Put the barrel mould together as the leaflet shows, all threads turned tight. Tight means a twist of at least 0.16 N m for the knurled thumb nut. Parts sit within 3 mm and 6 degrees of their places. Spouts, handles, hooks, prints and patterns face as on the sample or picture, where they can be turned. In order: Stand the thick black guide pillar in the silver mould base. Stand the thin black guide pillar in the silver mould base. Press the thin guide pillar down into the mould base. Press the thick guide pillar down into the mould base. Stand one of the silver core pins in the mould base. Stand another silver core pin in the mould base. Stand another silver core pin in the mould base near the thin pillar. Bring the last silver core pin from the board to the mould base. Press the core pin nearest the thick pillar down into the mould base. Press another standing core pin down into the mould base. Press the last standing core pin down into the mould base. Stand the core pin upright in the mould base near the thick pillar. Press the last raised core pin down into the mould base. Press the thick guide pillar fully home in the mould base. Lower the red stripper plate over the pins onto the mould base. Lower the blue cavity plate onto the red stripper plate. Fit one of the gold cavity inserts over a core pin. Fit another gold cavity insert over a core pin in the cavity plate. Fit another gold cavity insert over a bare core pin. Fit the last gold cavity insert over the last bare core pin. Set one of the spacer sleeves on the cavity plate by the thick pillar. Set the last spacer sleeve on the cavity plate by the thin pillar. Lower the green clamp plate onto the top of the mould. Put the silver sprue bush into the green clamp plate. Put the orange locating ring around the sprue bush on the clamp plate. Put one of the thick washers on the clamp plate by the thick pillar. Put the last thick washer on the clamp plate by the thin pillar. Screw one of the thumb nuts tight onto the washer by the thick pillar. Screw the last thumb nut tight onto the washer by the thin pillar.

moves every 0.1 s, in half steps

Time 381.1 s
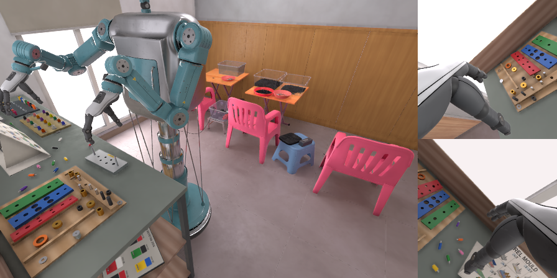C534 R310587445500600500449500414096t515488623i523605624m506606625e321567533 L411591401500600500551500586096t515512623i521394624m504394625e464598442

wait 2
Ri501500500
Ri502500500m501500500
Rm502500500
Rm502500500
hold
Ri501500500
hold
Ri501498501
R511502494500498500500t500505501i500491501m500494500 L508500494e509500490
R528502484500494500500t500511501i500486501m500488500 L518500485e524500475
R551504473500486500500t500511501i500488500m500488500 L535500473e534502472
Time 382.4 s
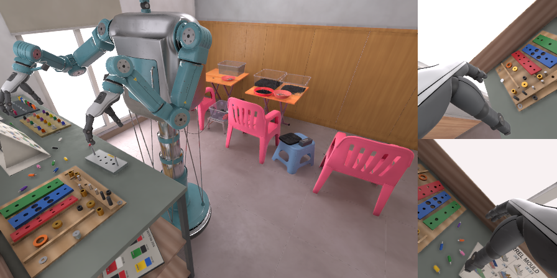C534 R312587443500600500451500413091t515493624i524597626m506601625e321568531 L413591399500600500551500586096t515512623i521394624m504394625e467598439

R571508464500480500500t500513500i500490499m500488500 L549500465e541502471
R582510458500476500500t500512500i500489500m500488500 L565500456e566500458
R585508455500476500500t500512500i500488500m500488500 L583500449e596494443
R578506459500478500500t500513500i500487500m500488500 L594500448e611488446
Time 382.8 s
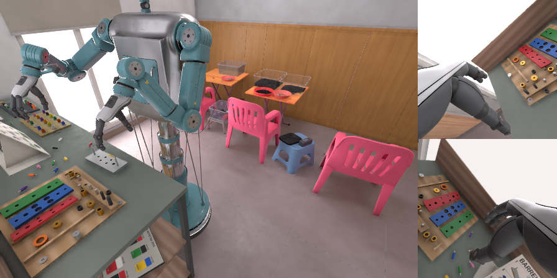C534 R328589435500600500465500406062t515508624i524583625m506586625e324573522 L426591390500600500551500586096t515512623i521394624m504394625e481598431

R564506468500482500500t500511500i500488500m500488500 L598500452e601490471
R540504480t500510500i500489500m500488500 L599500459
R516502494499496498500t500509500i500495500m500489500 L601500465
R503500500t500508500i500496500m500495500 L602500470e590488511
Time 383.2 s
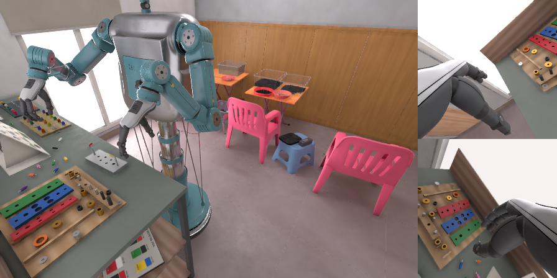C534 R338590430500600500474500404036t515520624i524570625m506572625e326575516 L448591381500600500551500586096t515512623i521394624m504394625e500596428

Rt500503500m500496500 L606500474e617472509
Rt500503500 L608500480e635456518
Rt500503499i500498499m500496499 L608500489e618458535
Rt501512497i499494499m500494498 L606500495
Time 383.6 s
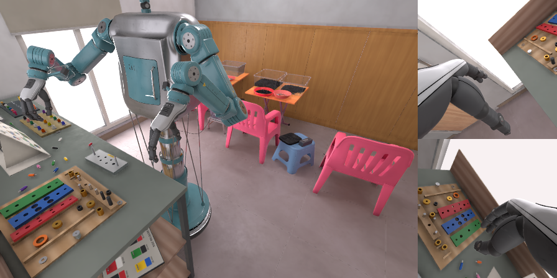C534 R338590430500600500474500403029t515524624i524568625m506568625e326575516 L468591377500600500551500586096t515512623i521394624m504394625e525589433

Rt500501500i500500501m501500500 L605500501
Ri500501501 L606500505
L608500511
L608500517
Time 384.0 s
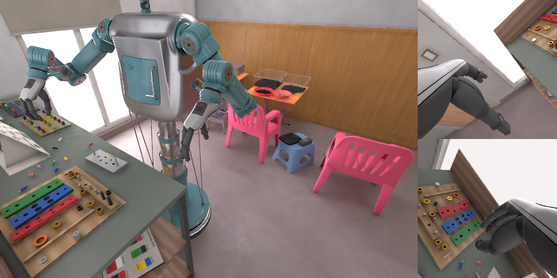C534 R338590430500600500474500404025t515527624i524567626m507567625e326575516 L493591378499600500551500586096t515512623i521394624m504394625e535587446

L606500524
L604502531
L602500535
L598500543
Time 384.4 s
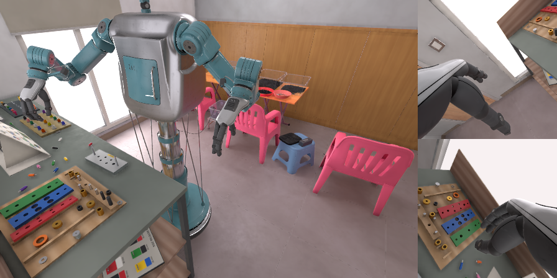C534 R338590430500600500474500404026t515526624i524567626m507567625e326575516 L513591384499600500551501586096t515512623i521394624m504394625e538586459

L596502550e520480564
L585500549e520478561
L573498544
L553500536
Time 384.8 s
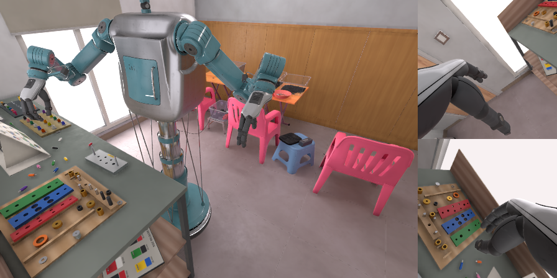C534 R338590430500600500474500404026t515526624i524567626m507567625e326575516 L534590395500600500551501586096t515512623i521394624m504394625e541583471

L537502526
L521502516
L509500508
hold
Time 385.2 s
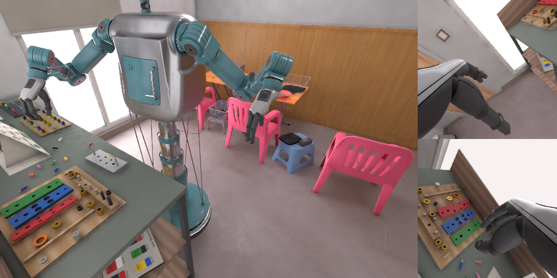C534 R338590430500600500474500404026t515526624i524567626m507567625e326575516 L539591399500600500551500586096t515512623i521394624m504394625e541582475

hold
hold
B500503503
B498511510
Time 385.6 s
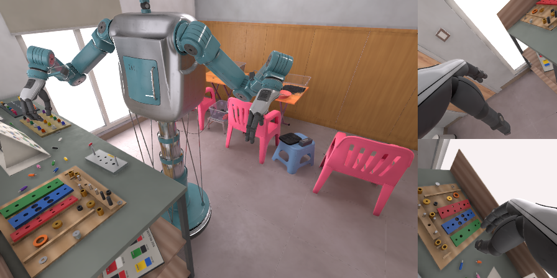C534 R338590430500600500474500403026t515526624i524567626m507567625e326575515 L539590399500600500551500586096t515512623i521394624m504394625e541582475

B496521519
B495531529
B493541538
B491549545
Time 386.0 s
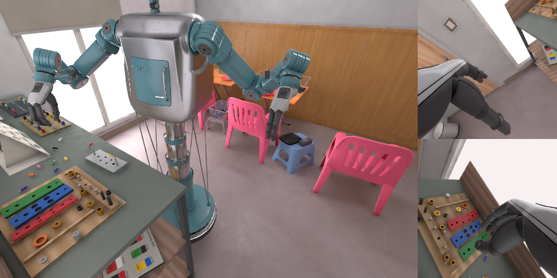C534 R356590417500600500482500402026t515526624i524567626m507567625e337575501 L559590403500600500543500590096t515512623i521394624m504394625e555582479

B489555551
B488560556
L503502500 B487564559
B487565561
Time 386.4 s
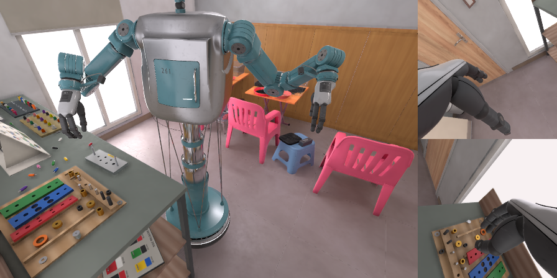C534 R396590396500600500499500400026t515526624i524567626m507567625e363575476 L599591416500600500528500596096t515512623i521394624m504394625e582582490

B487564561
B488562559
B488559555
R498500501500500500500 B489554550
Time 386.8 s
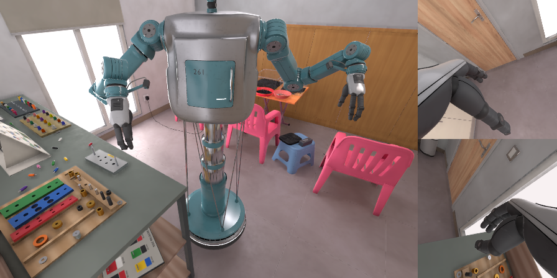C534 R437590383500600500515500401026t515526624i524567626m507567625e396575454 L634591435500600500512500599096t515512623i521394624m504394625e608582507

B491547544
B493539537
B495530528
B497520518
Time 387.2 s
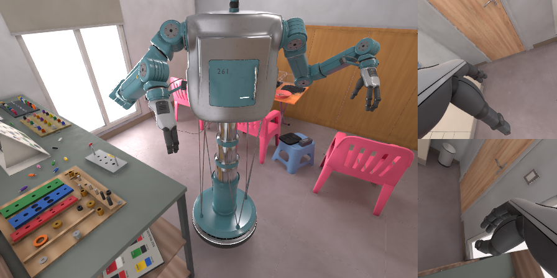C534 R474590377500600500528500404026t515526624i524567626m507567625e418575443 L662591455500600500498500600096t515512623i521394624m504394625e623582521

B499509509
hold
hold
hold
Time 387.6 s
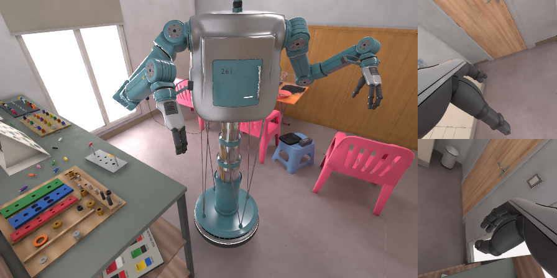C534 R477590376500600500530500404026t515526624i524567626m507567625e421575442 L664591457500600500497500600096t515512623i521394624m504394625e625582522

hold
hold
hold
L497504500
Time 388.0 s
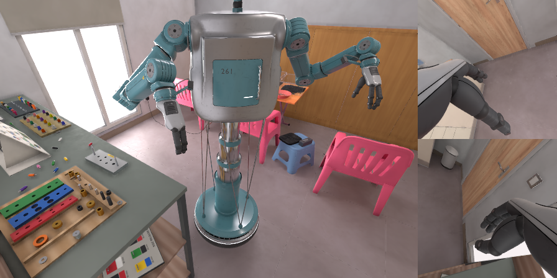C534 R477590376500600500530500404026t515526624i524567626m507567625e421575442 L664591457500600500497500600096t515512623i521394624m504394625e625582522

R500498500e501506494 L500508500e501504504
Re501508492 L502512499e502506506
Re499510490 L502514499e502510506
Re501512489 L500516500e501514504
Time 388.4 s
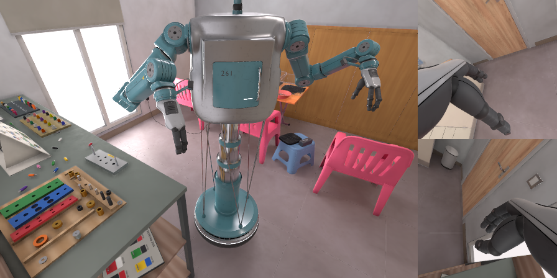C534 R477589376500600500530500404026t515526624i524567626m507567625e421577440 L664593457500600500497500600096t515512623i521394624m504394625e625584523

Re501514486 L498520501e500518503
Re501516486 L500524500e498520504
Re502518483 L500528500e498522504
R500498500e502520480 L500532500e500526503
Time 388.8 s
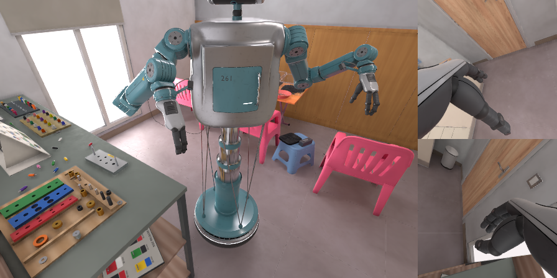C534 R477590376500600500529500404026t515526624i524567626m507567625e421580437 L664598457500600500497500600096t515512623i521394624m504394625e625588524

Re502520477 L500534500e498530501
Re504522476 L500534500e498530501
Re505524475 L500536500e498532501
Re505524472 L500540500e498534501
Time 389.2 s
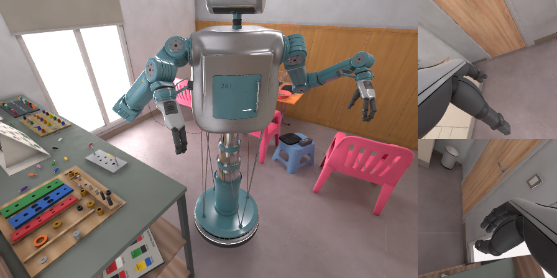C534 R477589376500600500530500404026t515526624i524567626m507567625e422585432 L664605457500600500497500600096t515512623i521394624m504394625e624595525

Re504522471 L500542500e498536501
Re506522469 L500544500e497536503
Re507522468 L500544500e496538501
Re507522468 L500546500e496538501
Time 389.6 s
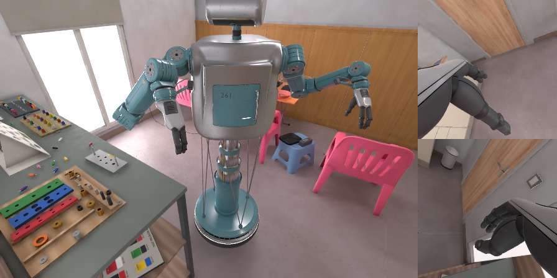C534 R477589376500600500530500404026t515526624i524567626m507567625e423590426 L664614457500600500497500600096t515512623i521394624m504394625e624602525

Re509520467 L500546500e494538499
Re509520467 L500546500e494538499
Re507516468 L500546500e494538499
Re495506473 L500548500e494538499
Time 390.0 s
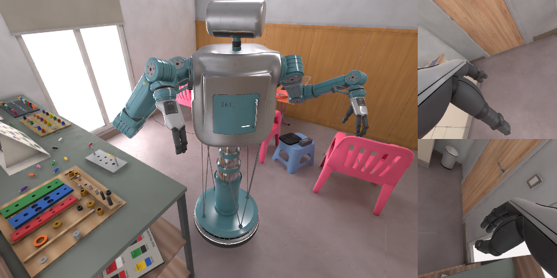C534 R477589376500600500530500404026t515526624i524567626m507567625e425594419 L664625457500600500497500600096t515512623i521394624m504394625e622611525

Re485496476 L500546500e494538499
Re484492477 L500546500e494538499
Re485494479 L500544500e494538499
Re486494480 L500544500e496536498
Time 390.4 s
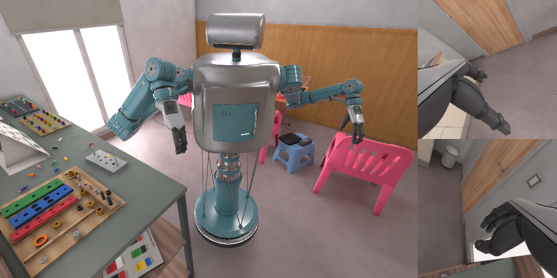C534 R477589376500600500530500404026t515526624i524567626m507567625e422593414 L664635457500600500497500600096t515512623i521394624m504394625e621619525

Re489496481 L500542500e496536498
Re492498481 L500540500e496536498
Re495500481 L500538500e497534497
R500500500e494500484 L500536500e497532497
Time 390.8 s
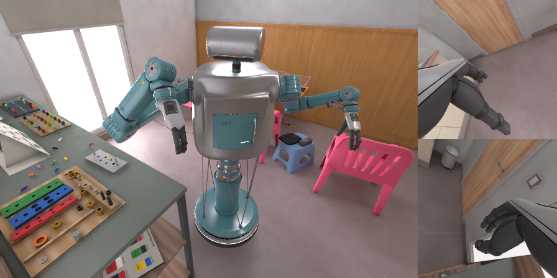C534 R477589376500600500530500404026t515526624i524567626m507567625e420593410 L664643457500600500497500600096t515512623i521394624m504394625e620627525

Re495500488 L500534500e496528498
Re495498491 L500530500e496524498
R500502500e496500493 L500528500e494520499
Re496500493 L500526500e494518499
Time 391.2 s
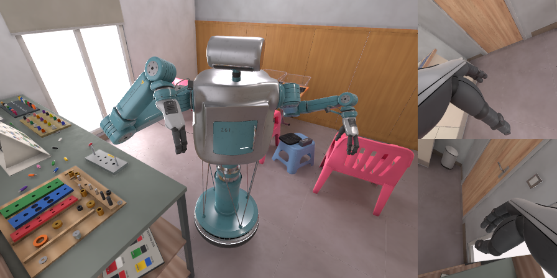C534 R477589376500600500530500404026t515526624i524567626m507567625e419592408 L664650457500600500497500600096t515512623i521394624m504394625e619632524

Re498500494 L498522501e497516500
L500518500e497512500
Re497500497 L500516500e497508500
L500512500
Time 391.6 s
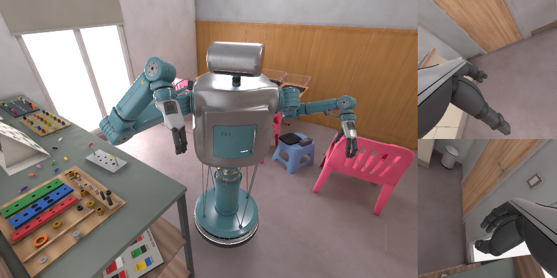C534 R477589376500600500530500404026t515526624i524567626m507567625e419592407 L664654457500600500497500600096t515512623i521394624m504394625e618635524

Re499502498 L500508500e498504501
L500504500
hold
hold
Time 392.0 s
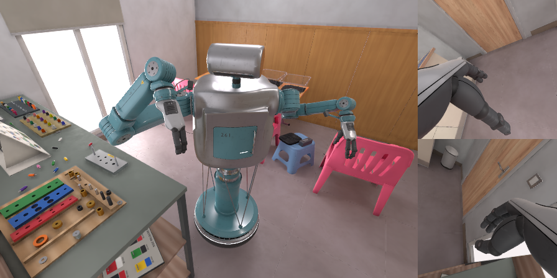C534 R477590376500600500530500404026t515526624i524567626m507567625e419592406 L664655457500600500497500600096t515512623i521394624m504394625e618635524

R500502500
L500502500
hold
R490500501500496500500e486500512
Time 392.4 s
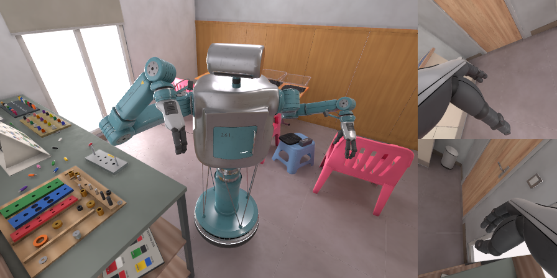C534 R477590376500600500530500405026t515526624i524567626m507567625e419592406 L664656457500600500497500600096t515512623i521394624m504394625e618635524

R474500503500492500500e464496532
R450512505500484500500e439500564
R428532508500474500500e420516595
R415550511499466498500
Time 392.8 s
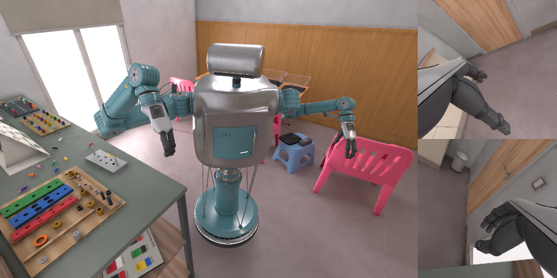C534 R468593377500600500541500409026t515526624i524567626m507567625e407593419 L664656457500600500497500600096t515512623i521394624m504394625e618635524

R412556510499462498500
R415554508499462498500
R418552508499462498500
R420552510498462501500
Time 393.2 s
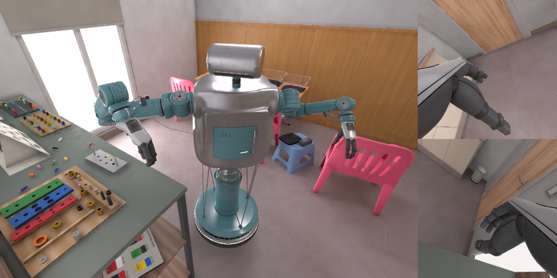C534 R447606379502600499567498426026t515526624i524567626m507567625e395596444 L664656457500600500497500600096t515512623i521394624m504394625e618635524

R421550508498462501500
R423550507499462498500
R423550507499460498500
R421552508498460501500
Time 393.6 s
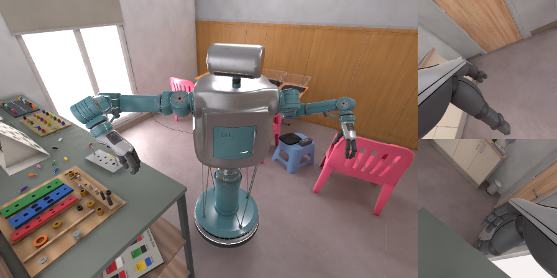C534 R431616381503600499585497447026t515526624i524567626m507567625e393590457 L664656457500600500497500600096t515512623i521394624m504394625e618635524

R420552510498460501500
R420554510500462500500
R417556509500462500500
R417558509500462500500
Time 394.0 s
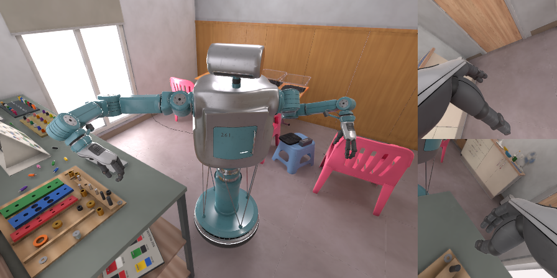C534 R413628383504600499596496473026t515526624i524567626m507567625e393591456 L664656457500600500497500600096t515512623i521394624m504394625e618635524

R421558508500466500500
R438552507500472500500
R461544504500482503500
R481530503500490503500
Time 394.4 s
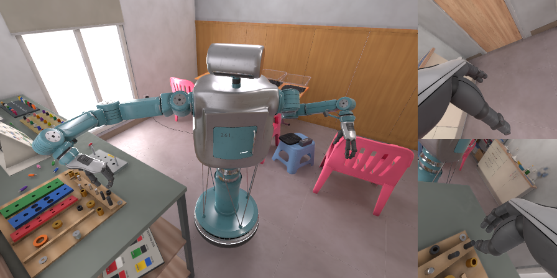C534 R402637384505600499599495489026t515526624i524567626m507567625e394597450 L664656457500600500497500600096t515512623i521394624m504394625e618635524

R494514499
hold
hold
hold
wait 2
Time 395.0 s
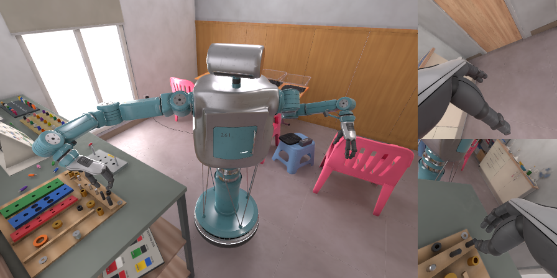C534 R402639384505600500599495491026t515526624i524567626m507567625e394598450 L664656457500600500497500600096t515512623i521394624m504394625e618635524

R498500501
hold
hold
R499502498
R503512495
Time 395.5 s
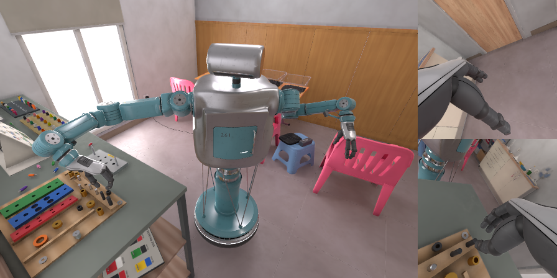C534 R401639384504600500599495490026t515526624i524567626m507567625e394598450 L664656457500600500497500600096t515512623i521394624m504394625e618635524

R505526491
R507538489
R505544491
R503544495
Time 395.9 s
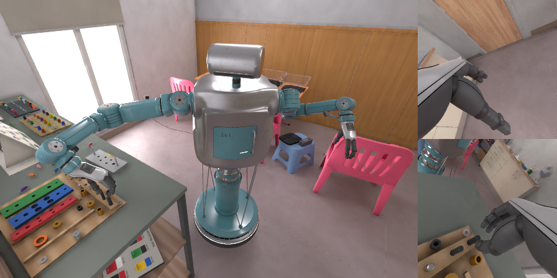C534 R402646382505600500599495491026t515526624i524567626m507567625e394600448 L664656457500600500497500600096t515512623i521394624m504394625e618635524

R502540499
R501532502
R500524500
hold
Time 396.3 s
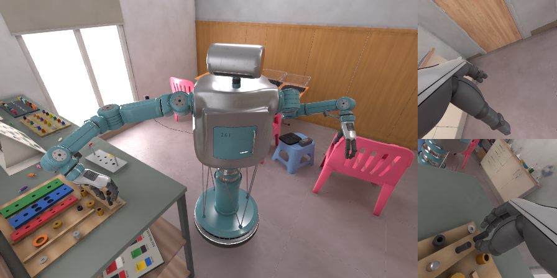C534 R403653382505600500599495491026t515526624i524567626m507567625e395602448 L664656457500600500497500600096t515512623i521394624m504394625e618635524

R500504500
hold
hold
Rt500503500i500496500m499497500
Rt500505500i500494500m499495500
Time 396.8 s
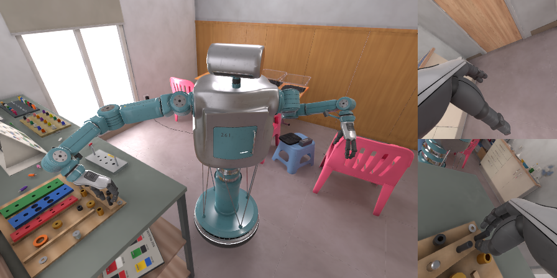C534 R403654382505600500599495490024t515527624i524566626m506566625e395602448 L664656457500600500497500600096t515512623i521394624m504394625e618635524

Ri500494500
Rt500504500i500494500m500495500
Rt500504500i500494500m500495500
Rt500504500i500494500m500495500
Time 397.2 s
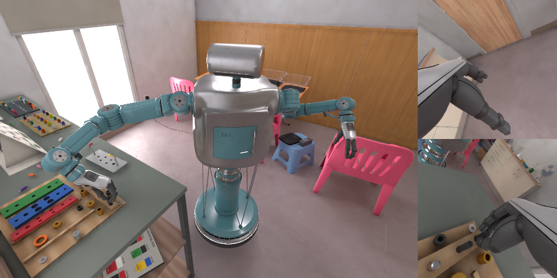C534 R403654382505600500599495491012t515532624i524558626m506560625e395602448 L664656457500600500497500600096t515512623i521394624m504394625e618635524

Rt500504500i500493499m500495500
Rt500504500i500493499m500495500
Rt500502499i500498499m500499499
Rt500508497i499497498m500497497
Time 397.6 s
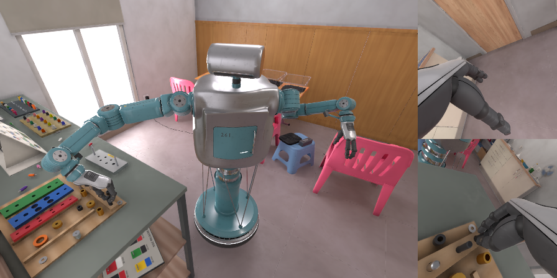C534 R403654382505600499599495491007t515534625i524553625m506558626e395602448 L664656457500600500497500600096t515512623i521394624m504394625e618635524

Rt501515494i498495497m500494496
Rt501513495
Rt501512496
Rt501511497
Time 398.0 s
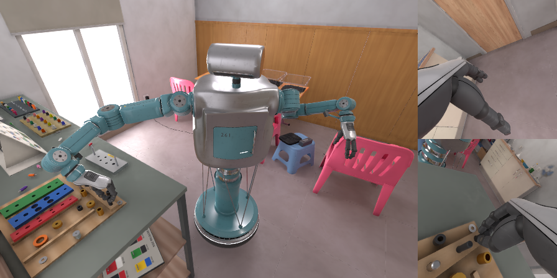C534 R403654382505600500599495490004t516536623i523553625m506558625e395602448 L664656457500600500497500600096t515512623i521394624m504394625e618635524

hold
hold
R500492500
R500482500500498500500
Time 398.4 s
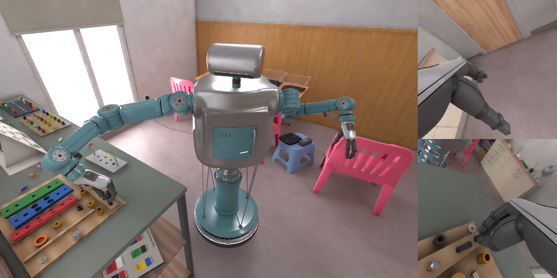C534 R403653382505600500599495491005t516536624i523553625m507558625e395602448 L664656457500600500497500600096t515512623i521394624m504394625e618635524

R500466500
R500452503500496500500
R497430513500492500500t501512496m499493497
R491416526500488500500t501514495i499494498m499492497
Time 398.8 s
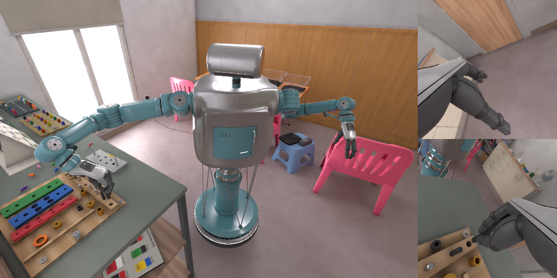C534 R402643383505600500600495494005t516536624i523553625m506558625e394600448 L664656457500600500497500600096t515512623i521394624m504394625e618635524

R482422554500484500500t501516494i498493498m499491496
R474442579502480499500t501517494
R468468597502478499500i498492497m500490496e494440568
R466488603502480499500e500436575
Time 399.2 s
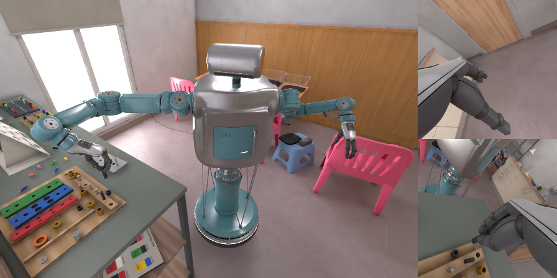C534 R396630401505600500599495510003t516537624i523553625m506558625e393590458 L664656457500600500497500600096t515512623i521394624m504394625e618635524

R467496608502480499500e507440577
R467500608502478499500
R466500606502478499500
R466504603500478500500
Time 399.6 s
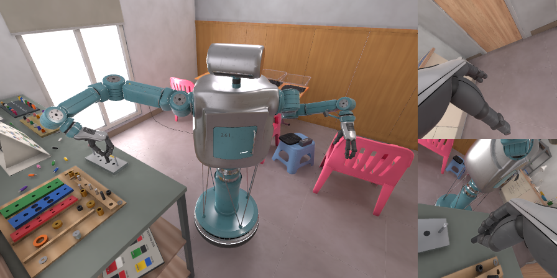C534 R389630424505600501597495525003t516537624i524552625m506558625e395578473 L664656457500600500497500600096t515512623i521394624m504394625e618635524

R468520599500480500500
R472540591502480499500
R478562568502482499500
R486574543501484502500
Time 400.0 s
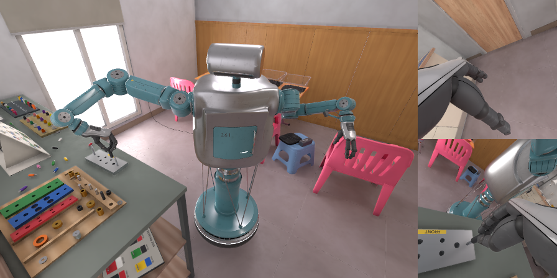C534 R384640441506600502592494538003t516537624i524552625m506558625e398575482 L664656457500600500497500600096t515512623i521394624m504394625e618635524

R493568519501488502500
R498550507i498493497m499489495
R498526501500498500500
hold
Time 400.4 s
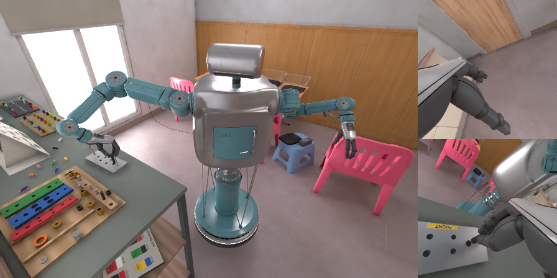C534 R383649443506600502591494542003t516537624i524552625m506557625e397577480 L664656457500600500497500600096t515512623i521394624m504394625e618635524

Rt500514495i499495498m500491495
Rt500511496i499496498m500492496
R500500500
R497502500
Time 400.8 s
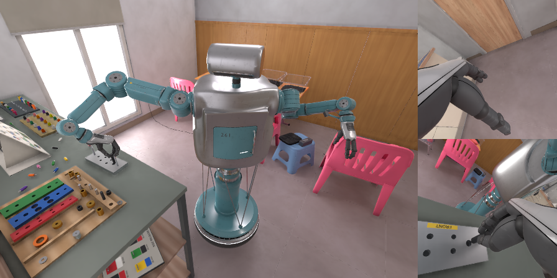C534 R383649443505600502591494542004t516536624i524552625m506557625e397577480 L664656457500600500497500600096t515512623i521394624m504394625e618635524

R493504501498500501500i499496499
R491504502
R491504502498500501500
R494506502
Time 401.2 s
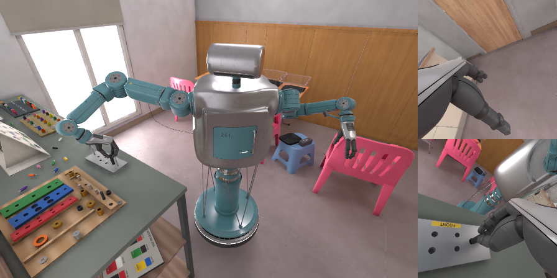C534 R381650443505600501591495542004t516536624i524553625m506557625e397578480 L664656457500600500497500600096t515512623i521394624m504394625e618635524

R498510501
R500514500
R500514500
R500510500t499512496i499495498
